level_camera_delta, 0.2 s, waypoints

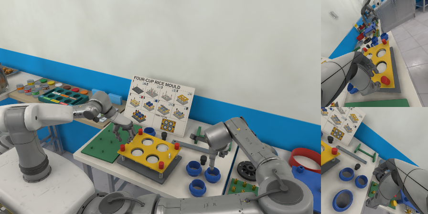R 246 706 741, 0 100 0, 51 0 86, 77, tips 11 5 134, 26 97 136, 7 98 135, -11 43 71. L -160 758 925, 0 100 0, -100 0 8, 24, tips 15 -30 132, 26 -70 135, 5 -70 135, -11 -46 62. Base. Camera 893, 1 52 85, 100 -3 0

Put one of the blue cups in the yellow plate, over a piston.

R500501501500500500501t500500500i500501500m500500500r500500500 L525498541500498500519t498510502i500488501m501489501r500501506 B500500500
